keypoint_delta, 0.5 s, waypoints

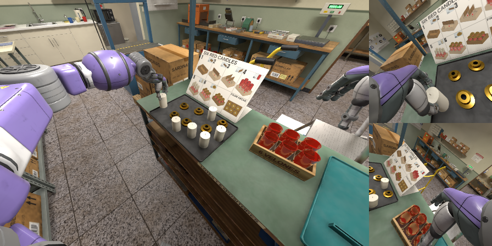R 380 202 248, 0 100 0, 33 0 94, 96, tips 15 -12 123, 21 106 124, 4 106 125, -13 107 122. L -121 377 577, 0 100 0, -33 0 -95, 38, tips 15 -19 124, 24 -72 125, 6 -72 125, -10 -42 58. Base. Camera 508, 0 72 70, 100 0 0

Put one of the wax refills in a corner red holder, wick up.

R500500500t500500500 L566447430504501514494501486t501487497i499506499m500506498r500499498 B500500500
